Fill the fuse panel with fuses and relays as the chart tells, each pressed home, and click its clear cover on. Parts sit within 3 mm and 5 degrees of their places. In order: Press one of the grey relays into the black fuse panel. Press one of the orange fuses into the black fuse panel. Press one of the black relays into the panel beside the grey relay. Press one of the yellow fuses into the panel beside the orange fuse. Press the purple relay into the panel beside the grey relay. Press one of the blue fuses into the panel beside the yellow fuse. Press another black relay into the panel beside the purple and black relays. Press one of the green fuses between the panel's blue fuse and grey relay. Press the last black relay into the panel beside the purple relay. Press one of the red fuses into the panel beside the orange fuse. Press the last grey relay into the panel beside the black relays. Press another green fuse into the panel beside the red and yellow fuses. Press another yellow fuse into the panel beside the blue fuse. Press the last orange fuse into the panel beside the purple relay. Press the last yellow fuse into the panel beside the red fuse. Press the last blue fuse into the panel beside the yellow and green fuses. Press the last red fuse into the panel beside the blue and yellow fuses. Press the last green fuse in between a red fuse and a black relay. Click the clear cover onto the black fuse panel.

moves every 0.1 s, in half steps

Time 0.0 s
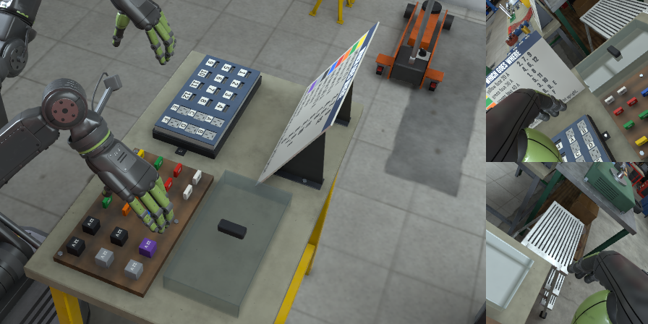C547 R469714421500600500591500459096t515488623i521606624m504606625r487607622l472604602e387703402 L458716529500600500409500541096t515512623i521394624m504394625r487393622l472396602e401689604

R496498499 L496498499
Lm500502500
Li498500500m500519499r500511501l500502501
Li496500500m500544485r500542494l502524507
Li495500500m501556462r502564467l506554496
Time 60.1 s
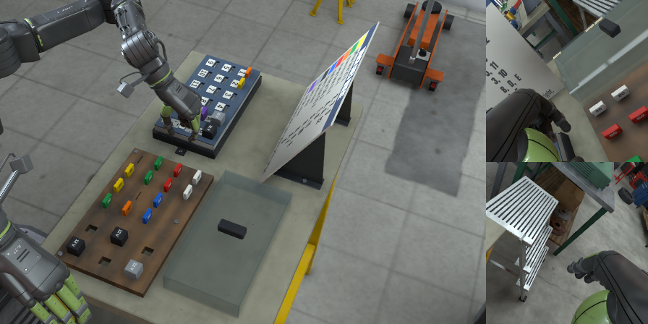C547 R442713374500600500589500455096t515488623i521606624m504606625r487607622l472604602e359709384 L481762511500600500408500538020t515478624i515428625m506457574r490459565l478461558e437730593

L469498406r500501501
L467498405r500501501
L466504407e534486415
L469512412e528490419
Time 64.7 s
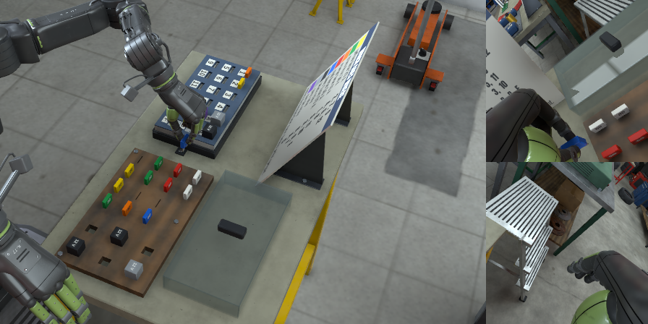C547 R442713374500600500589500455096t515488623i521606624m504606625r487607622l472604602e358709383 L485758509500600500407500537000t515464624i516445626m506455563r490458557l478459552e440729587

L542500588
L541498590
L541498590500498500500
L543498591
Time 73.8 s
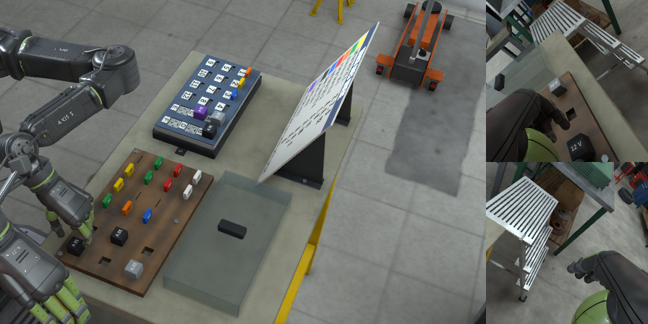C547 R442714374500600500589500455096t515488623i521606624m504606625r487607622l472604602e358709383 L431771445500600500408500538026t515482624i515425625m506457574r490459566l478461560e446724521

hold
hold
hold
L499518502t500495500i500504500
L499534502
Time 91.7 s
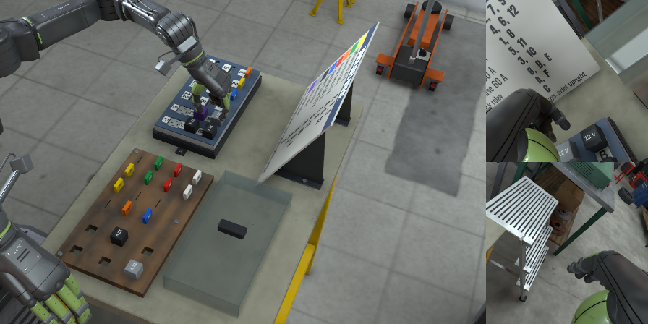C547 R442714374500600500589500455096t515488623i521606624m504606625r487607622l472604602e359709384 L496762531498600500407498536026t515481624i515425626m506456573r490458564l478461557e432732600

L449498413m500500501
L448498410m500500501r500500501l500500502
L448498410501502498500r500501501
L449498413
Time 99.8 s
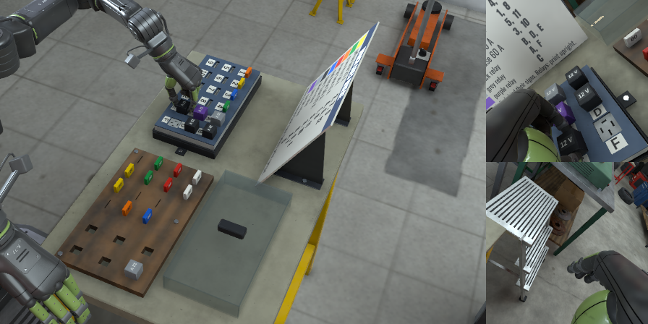C547 R442714374500600500589500455096t515488623i521606624m504606625r487607622l472604602e359709384 L481771548501600500408501538011t515472624i516436626m507455563r490457556l478458551e410737617

hold
L496502500t503472490i505529488
L498500499t501490498i501510497
L497494501t500501500i500499500
L496488500t501503500i501497500
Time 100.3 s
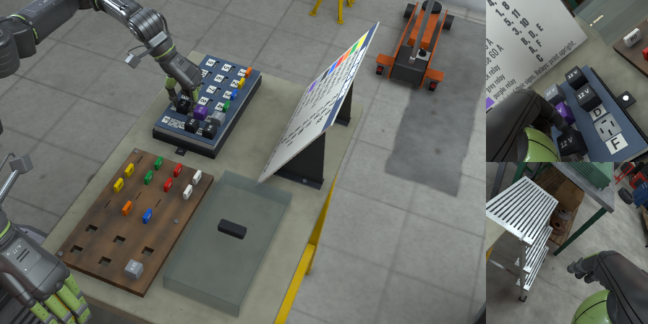C547 R442713374500600500589500455096t515488623i521606624m504606625r487607622l472604602e359709384 L480771548500600500408500539013t514473624i515434626m507455563r490457556l478458551e411737617

L497472497t500505500i501495500
L498456488t500506500i500495499m500501505r500502503l500501504
L499458461t500503500m500500506r501503504l500501503
L497468432m500500506r500501505l501502506e551490464
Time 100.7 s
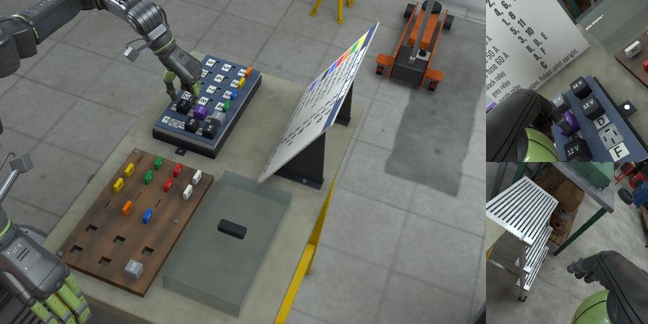C547 R442713374500600500589500455096t515488623i521606624m504606625r487607622l472604602e359709384 L480764545500600500408500539021t514478624i515429625m507456567r490459558l478459553e415736614

L498482413i499500500m500500506r500501503l501500503e559484455
L498490404i500501500m500501505l500500503
L497494400501498498500r500500502l500500502
L497498400r500500502
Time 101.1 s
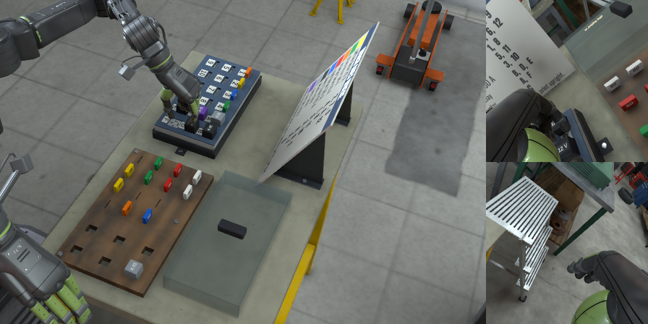C547 R442714374500600500589500455096t515488623i521606624m504606625r487607622l472604602e359709384 L480762524500600500408500538020t515478624i515429625m507457573r490460562l478460557e429733602

L495504401m500500501r500500502
L494512407r500500502l501500501
L497526428r500500502e536496443
L498538456r500500502
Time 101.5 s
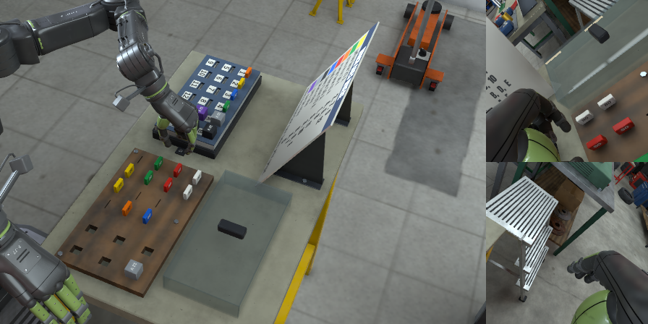C547 R442714374500600500589500455096t515488623i521606624m504606625r487607622l472604602e359709384 L480765505500600501407500538020t515478624i515429625m507457574r490460565l479460559e440732588

L497534480l500501501
L498524495
L497512501
hold
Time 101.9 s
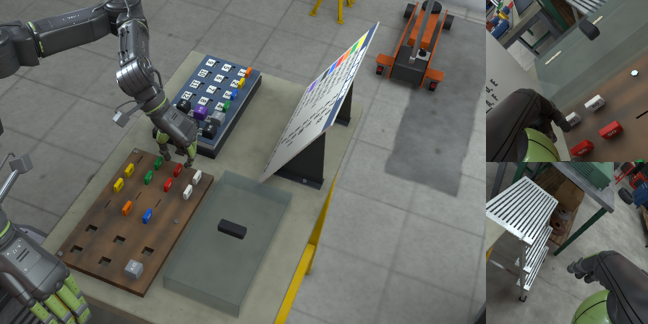C547 R442713374500600500589500455096t515488623i521606624m504606625r487607622l472604602e359709384 L480771502500600500407500538020t515478624i515429625m507457574r490460566l478461559e442733586

hold
L499510502t501496500i500504500
L499524504
L497528503t500496500
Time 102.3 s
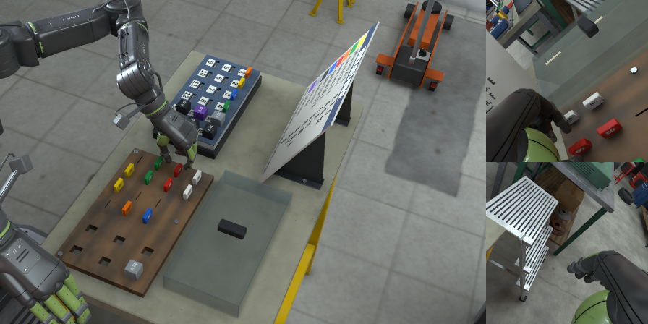C547 R442713374500600500589500455096t515488623i521606624m504606625r487607622l472604602e359709384 L480774502500600500407500538016t515475624i515431625m507457574r490460566l478461560e441735587

L497522501t500497500i500504500
L498510499
Lt500497500i500504500
Lt500497500i500504500
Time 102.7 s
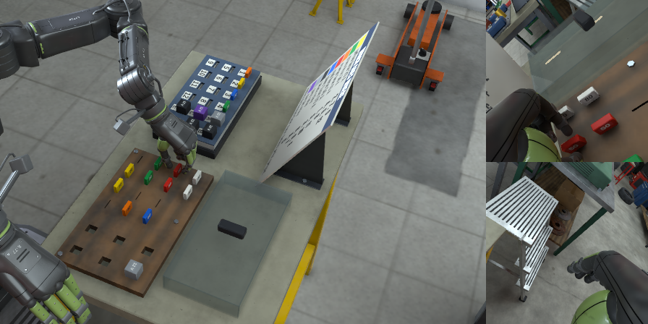C547 R442714374500600500589500455096t515488623i521606624m504606625r487607622l472604602e359709384 L480777502500600500407500538011t515472624i515435625m507457574r490460566l478461560e441736587

Li500504500
Lt500497500i500504500
Lt499497500i500504500
Lt499497500i500504500
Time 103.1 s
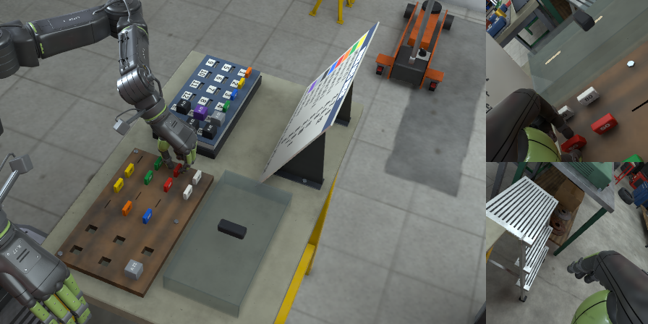C547 R442713374500600500589500455096t515488623i521606624m504606625r487607622l472604602e359709384 L480777502500600500407500538006t515469624i516440625m507457574r490460566l478461560e441736587

Lt500497500i501504500
Lt500497500i500504500
Lt500496500i500504500
Li500505500
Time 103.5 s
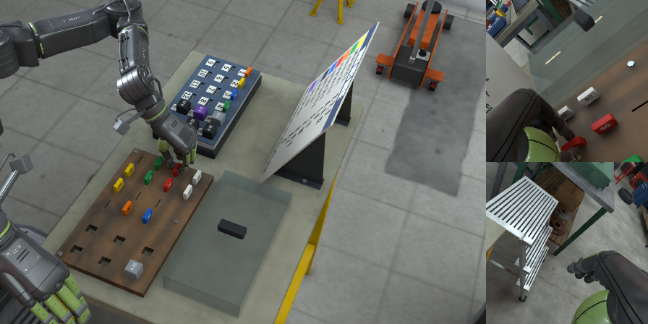C547 R442713374500600500589500455096t515488623i521606624m504606625r487607622l472604602e359709384 L480777502500600500407500538001t515466624i516444626m507457574r490460566l478461560e441736587

L497496501t500499500i500502499
L497482501t501495498i501506497m500500499r500500499l501499499
L499464502t501490497i502510496m500500497r500500497l501500497
L502444505t501489496i502511496
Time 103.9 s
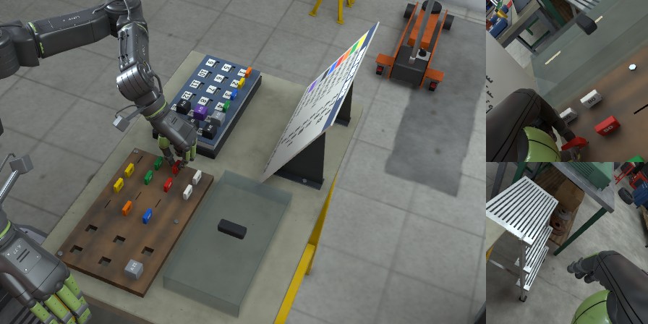C547 R442714374500600500589500455096t515488623i521606624m504606625r487607622l472604602e359709384 L480774502500600500407500538000t515465624i516445625m507457573r490460565l479461558e441735587

L505432515m500500497r500500497l501500497
L512432539m500500497r500500497l501500497
L521442565m500500497e473480541
L527462584500498500500t502490497m500500497r500500497l500500498
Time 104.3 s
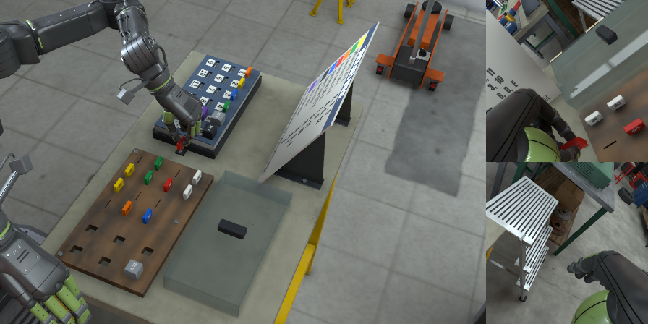C547 R442714374500600500589500455096t515488623i521606624m504606625r487607622l472604602e359709384 L483760510500600500407500538000t515464624i516445625m507457569r490460561l479461555e438730591

L530482592
L531494594m500500497r500499497l500499498
L531498594
L532498593500498500500
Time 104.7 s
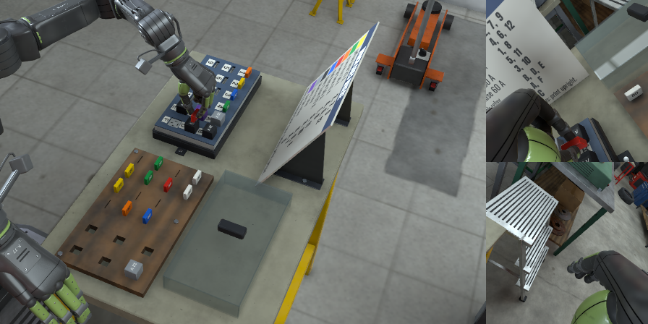C547 R442713374500600500589500455096t515488623i521606624m504606625r487607622l472604602e359709384 L490758531500600500407500537000t515464624i516445625m507457566r490459558l479460553e429733603

L531496594m500499497r500499498l500499499
L531498594
L531498594
L531498594m500499499r499498499l500499499
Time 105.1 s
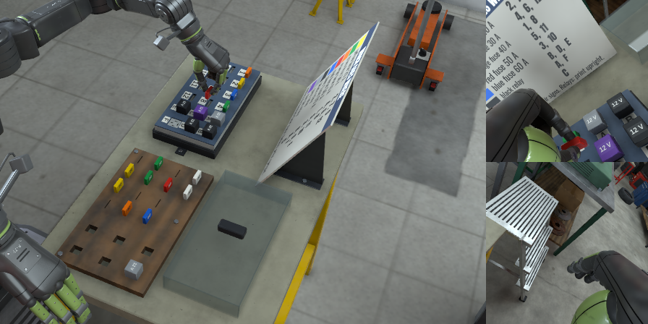C547 R442713374500600500589500455096t515488623i521606624m504606625r487607622l472604602e359709384 L497758552500600500407500536000t515464624i516445625m507455563r490459556l479459552e421735610

L530498592500498500500
L530496592
L530496592
L530500592
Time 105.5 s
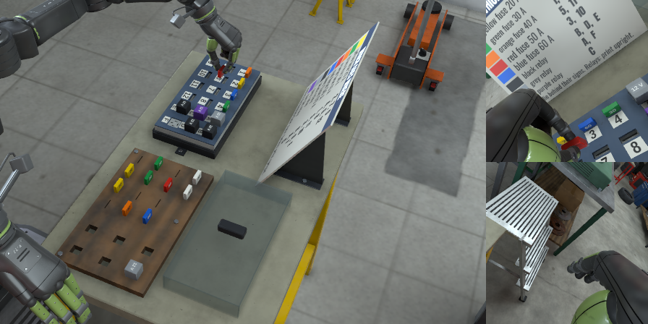C547 R442713374500600500589500455096t515488623i521606624m504606625r487607622l472604602e359709384 L505758573500600499407500536000t515464624i516445625m507455563r490457556l478458551e418735612

L529504589
L522510574503498499500
L517516554
L508520529
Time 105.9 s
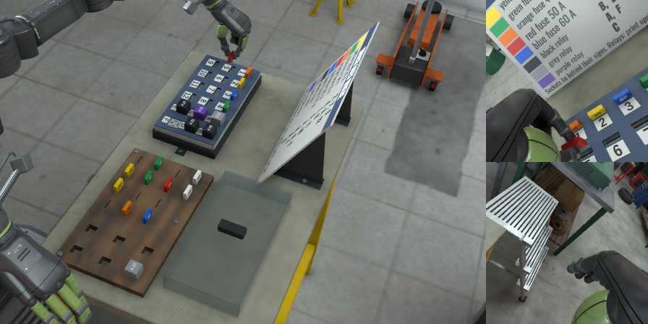C547 R442713374500600500589500455096t515488623i521606624m504606625r487607622l472604602e359709384 L510761590500600500406500535000t515464624i516445625m507455563r490457556l478458551e418736612

L500520511500500500500
L497510501
hold
hold
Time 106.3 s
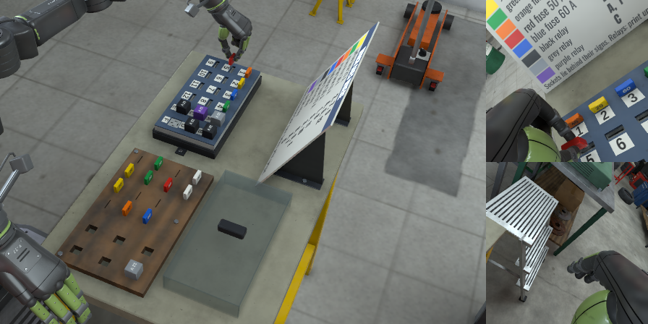C547 R442713374500600500589500455096t515488623i521606624m504606625r487607622l472604602e359709384 L511764591500600500406500535000t515464624i516445625m507455563r490457556l478458551e417736613

hold
L501502498
L501510498
L499518497
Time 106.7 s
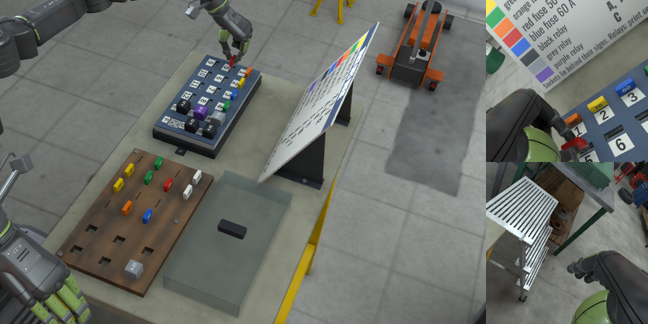C547 R442713374500600500589500455096t515488623i521606624m504606625r487607622l472604602e359709384 L511766591500600500406500535000t515464624i516445625m507455563r490457556l478458551e418736612

L496522499
L498520499
L497514501
L497508501
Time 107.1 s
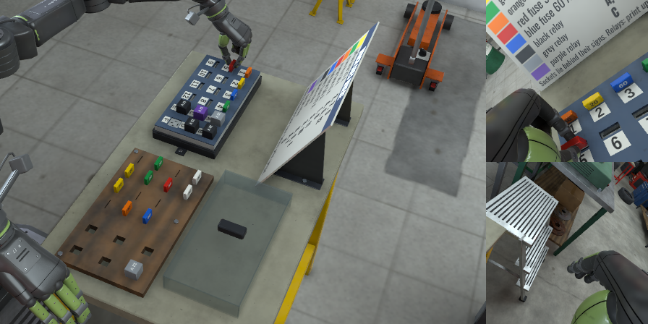C547 R442713374500600500589500455096t515488623i521606624m504606625r487607622l472604602e359709384 L511769591501600500406501535000t515464624i516445625m507455563r490457556l478458551e417737613

hold
hold
L497508501t503487496i502514495m500500501
L495514502t504476490i505524488r500500501l500500501
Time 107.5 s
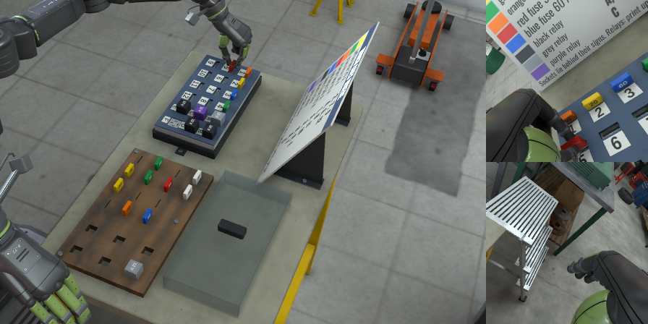C547 R442713374500600500589500455096t515488623i521606624m504606625r487607622l472604602e359709384 L511770591501600500406501535000t515464624i516446625m507455563r490457556l478458551e417737613

L495526502t505466483i507533480
L495534502
L494538504r500500499l501500500
L497542503i507533480m500500499
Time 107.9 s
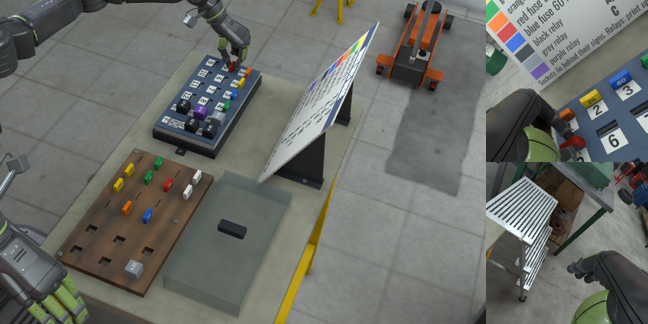C547 R441713374500600500589500455096t515488623i521606624m504606625r487607622l472604602e359709384 L511772591502600499406503534000t515463623i516446625m507455564r490457556l478458552e415737614

L497542503
L497532503
L497518503
L497504501
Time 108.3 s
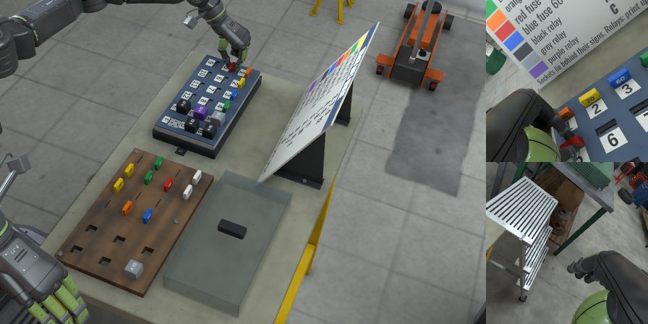C547 R442714374500600500589500455096t515488623i521606624m504606625r487607622l472604602e359709384 L511772591501600499406502535000t515463623i516446625m507455563r490457556l478458551e416737614

L497500501
hold
hold
L496498500t503474488i505526486
L497496501t501491497i502509496
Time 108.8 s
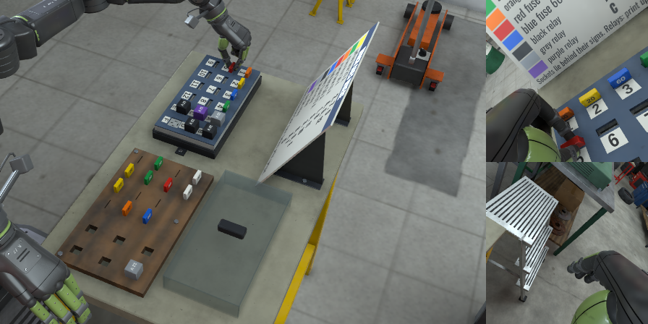C547 R442713374500600500589500455096t515488623i521606624m504606625r487607622l472604602e359709384 L511772591500600500406500535000t515463623i517446625m507455563r490457556l478458551e416737614

L497492501t500501500i500499500
L496484499t500503500i499497500
L496466494t500505500i499496500
L494452487t500517500i499482499m500502503r500500503l501502502e507490494
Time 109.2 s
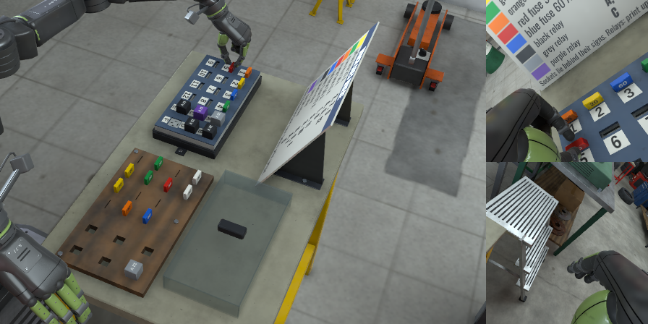C547 R442713374500600500589500455096t515488623i521606624m504606625r487607622l472604602e359709384 L511767591500600500406500535004t515467623i516442625m507455563r490457556l478458551e416737613

L486456460t500516501i499482500m500501503r500501504l500501503e504490495
L478468433t499511501i499486500m500501507r500502507l501502506e501494496
L472482413i500496500m499500506r500501504l500501505e503498497
L468490403t500501500m499500506r500499503l500500503e504500495
